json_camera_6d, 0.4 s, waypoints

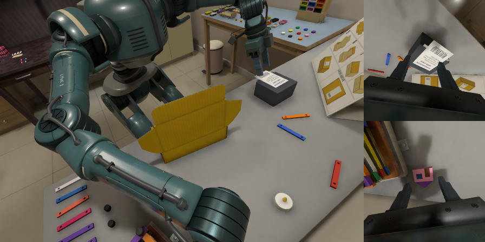R 62 266 353, 9 70 71, 64 -58 50, 62. L 307 -201 650, 41 77 49, 59 -64 50, 60. Base. Camera 1198, -14 -68 -72
{"right": {"position": [0.062, 0.266, 0.353], "rotation": [-0.760, -0.412, 0.502, 0.644, -0.581, 0.498], "gripper": 0.062}, "left": {"position": [0.307, -0.201, 0.650], "rotation": [-0.696, -0.083, 0.713, 0.587, -0.638, 0.499], "gripper": 0.060}, "base": [0.000, 0.000, 0.000]}

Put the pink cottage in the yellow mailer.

{"right": {"position": [0.065, 0.288, 0.376], "rotation": [-0.755, -0.417, 0.506, 0.650, -0.577, 0.494], "gripper": 0.062}, "left": {"position": [0.307, -0.201, 0.650], "rotation": [-0.696, -0.083, 0.713, 0.587, -0.638, 0.499], "gripper": 0.060}, "base": [0.000, 0.000, 0.000]}
